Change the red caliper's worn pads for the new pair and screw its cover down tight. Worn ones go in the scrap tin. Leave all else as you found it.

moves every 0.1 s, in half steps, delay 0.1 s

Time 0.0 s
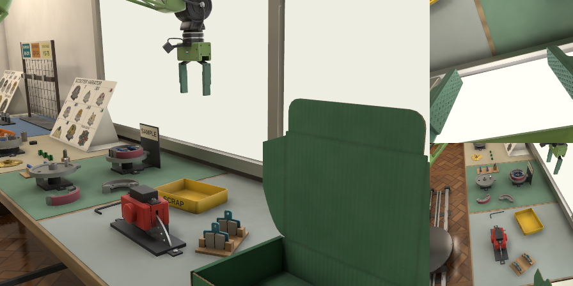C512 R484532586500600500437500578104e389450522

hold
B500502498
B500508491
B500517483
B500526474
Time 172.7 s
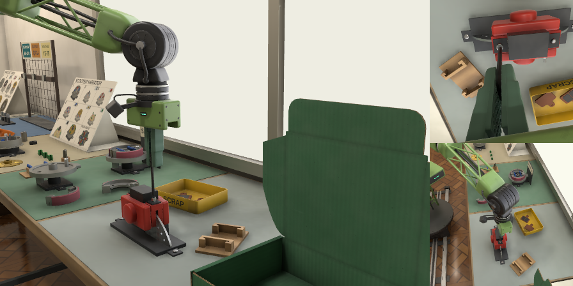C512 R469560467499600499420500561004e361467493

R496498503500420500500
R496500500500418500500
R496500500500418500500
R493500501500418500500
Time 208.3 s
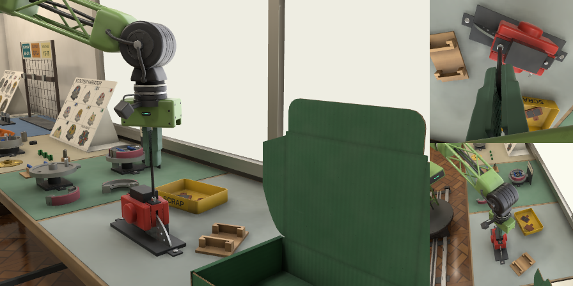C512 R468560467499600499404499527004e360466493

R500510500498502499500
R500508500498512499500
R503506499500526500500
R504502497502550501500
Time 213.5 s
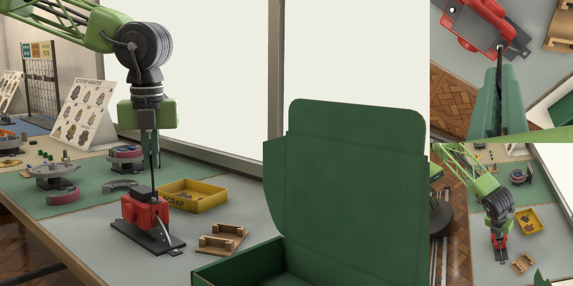C512 R468560464500600502599499512004e360466490

R505498503500418500500
R503500502500420500500
R503500504500420500500
R503500504500418500500
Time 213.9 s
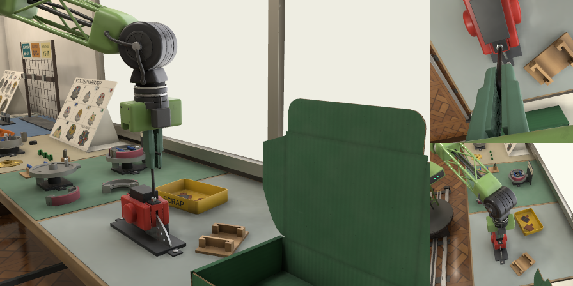C512 R469560464499600502575499567004e361467490

R503500504500418500500
R503500504500418500500
R502500505500418500500
R499500506500420500500
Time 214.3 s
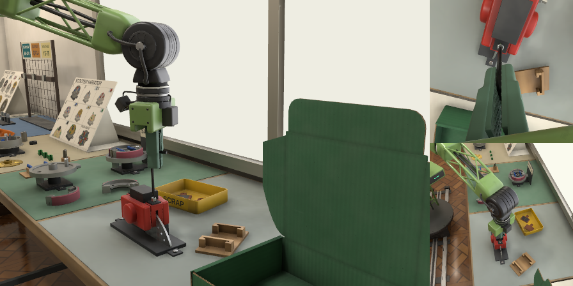C512 R470560465498600501522499597004e362468491

R499500506500420500500
R500500504500418500500
R498500503500418500500
R496500503500418500500
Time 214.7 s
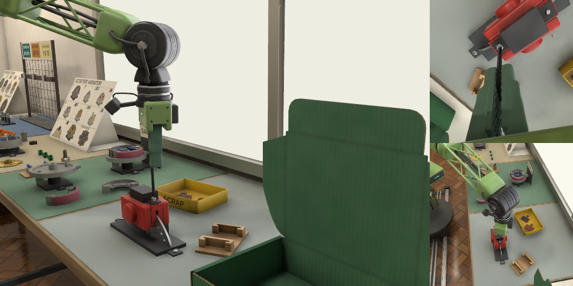C512 R470560466498600500462499593004e362468492

R496500503500420500500
R496500503500420500500
R496500503500418500500
R495498502500418500500
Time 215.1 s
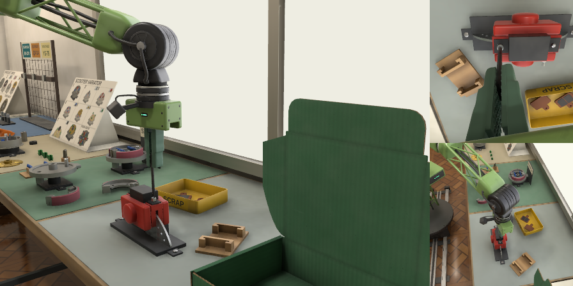C512 R469560467498600499416499555004e361467493

R496500500500418500500
R496500500500418500500
R496500500500420500500
R496500500500420500500
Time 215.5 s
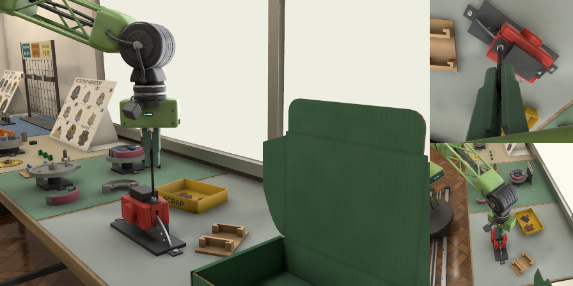C512 R468560467499600498400499496004e360465493

R497500498500422500500
R497500498500434500500
R497500498500450500500
R498500499501472498500
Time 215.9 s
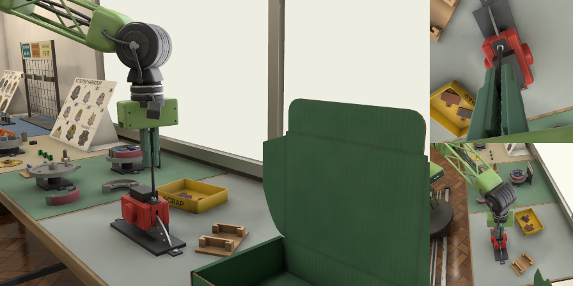C512 R467560467500600498418499443004e359464493

hold
hold
R500498500
hold
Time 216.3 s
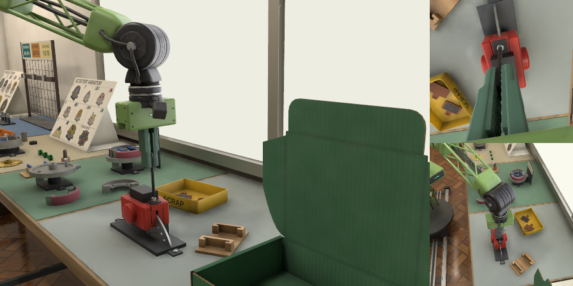C512 R467560467502600498425500434004e358463493

hold
R500502500
R499504502
R499506502497500501500
R500508500
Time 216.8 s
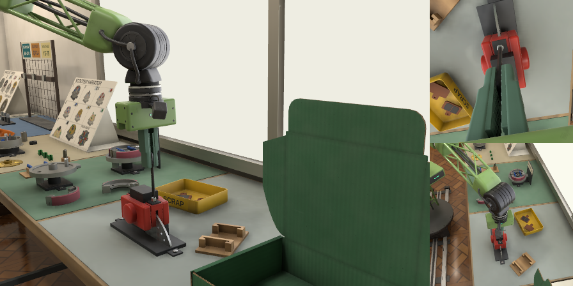C512 R467560467501600498425500434004e358463493

R500508500500508500500
R500506500501522498500
R502502501500546500500
R503502502499568502500
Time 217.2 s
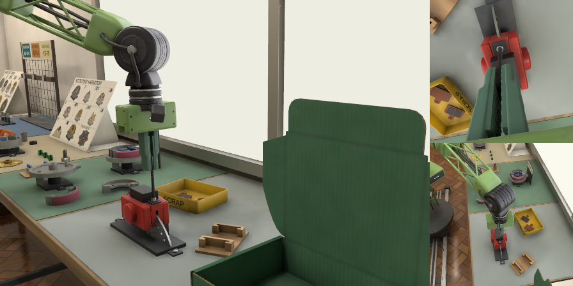C512 R467562467502600497420500440004e358463493

R506502501500578500500
R504500500500580500500
R504500500500578500500
R504500500500576500500
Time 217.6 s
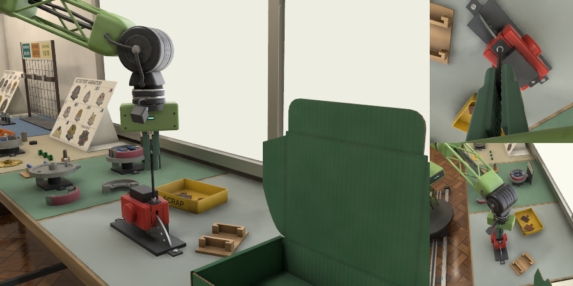C512 R468562467499600497400499490004e360465493

R505500498500578500500
R504500497500580500500
R504500497498580499500
R504502497498582499500
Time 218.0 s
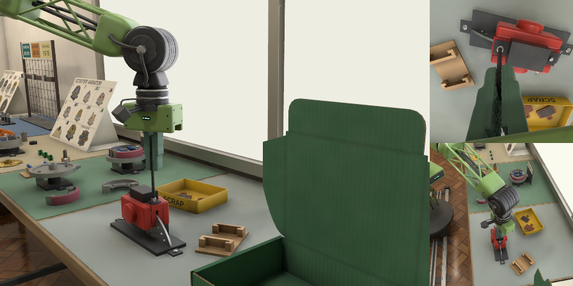C512 R469562467498600498412499547004e362467493

R505500496500582500500
R503500495502580501500
R503502495500578500500
R500502496498576499500
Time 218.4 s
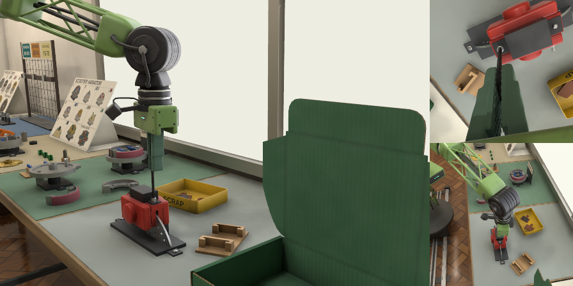C512 R469562466497600500454499589004e363469492

R500502496500578500500
R500500496500580500500
R498500495499580502500
R498500495499580502500
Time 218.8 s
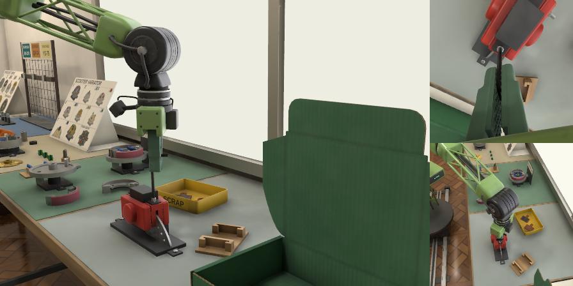C512 R470562465497600501512499599004e363469491

R497500496500582500500
R497500496500582500500
R496500495500578500500
R495500497500576500500
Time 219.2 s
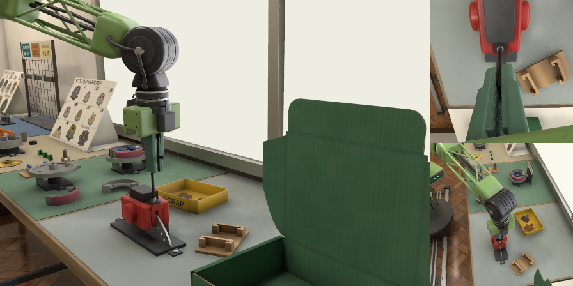C512 R469562464498600502567499575004e362468490

R495500497500576500500
R497500498499580502500
R496500500501582503500
R496500500500582500500
